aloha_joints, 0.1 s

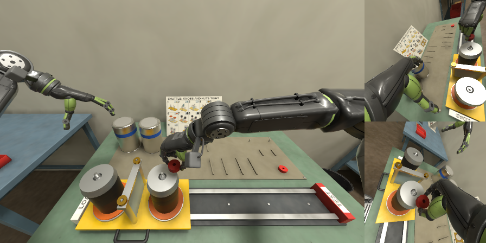R joints 116 31 -100 122 92 -48 29, 362 28 278, 1 0 -100, 40 92 0, 22, tips 15 21 124, 15 72 125, 7 45 63, -10 43 56, -22 42 51. L joints 85 59 -48 76 108 -100 -21, 480 333 370, -19 -15 -97, -64 77 1, 96, tips 15 24 116, 21 -118 116, 4 -119 118, -13 -119 114, -28 -116 94. Torso joints 400. Base. Head 0 34. Camera 111 2 621, 82 0 -57, 0 -100 0
[1.492, 1.021, -0.846, 1.325, 1.889, -1.738, -0.359, 1.00, 0.015, 0.024, 0.116, 0.021, -0.118, 0.116, 0.004, -0.119, 0.118, -0.013, -0.119, 0.114, -0.028, -0.116, 0.094, 2.017, 0.537, -1.754, 2.124, 1.614, -0.830, 0.506, 0.23, 0.015, 0.021, 0.124, 0.015, 0.072, 0.125, 0.007, 0.045, 0.063, -0.010, 0.043, 0.056, -0.022, 0.042, 0.051, 0.400, 0.000, 0.000, 0.000, 0.001, 0.600]

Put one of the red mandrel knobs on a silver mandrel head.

[1.490, 1.022, -0.846, 1.329, 1.889, -1.736, -0.357, 1.00, 0.014, 0.024, 0.116, 0.021, -0.118, 0.116, 0.004, -0.120, 0.117, -0.013, -0.119, 0.114, -0.028, -0.116, 0.094, 2.028, 0.434, -1.716, 2.064, 1.663, -0.826, 0.488, 0.08, 0.016, 0.035, 0.121, 0.017, 0.058, 0.122, 0.007, 0.045, 0.063, -0.010, 0.043, 0.056, -0.022, 0.042, 0.050, 0.401, 0.000, 0.000, 0.000, 0.003, 0.600]
